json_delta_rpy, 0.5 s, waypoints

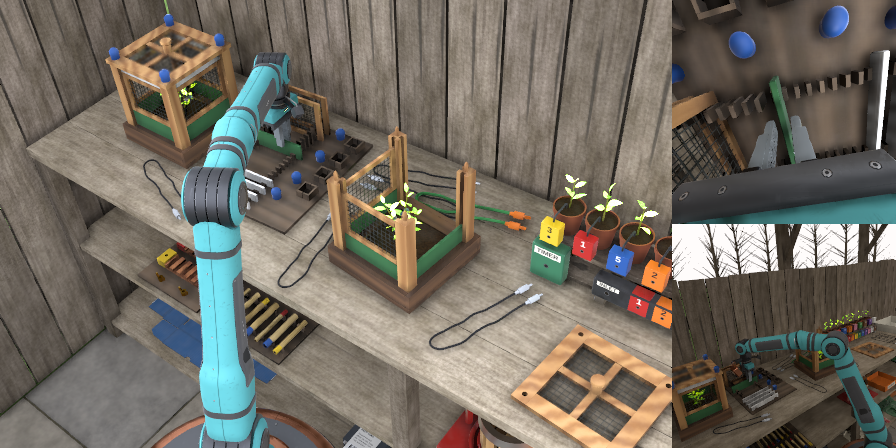R 712 420 910, 0 0 -100, -99 -10 0, 19. Base. Camera -481 -971 2298, 51 52 -69, 66 -75 -9

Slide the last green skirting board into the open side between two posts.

{"arm": {"position": {"x": -0.9, "y": 0.1, "z": 1.0}, "grip": 0.00}, "base": {"forward": 0.0, "left": -0.1, "turn_left": 0.0}}
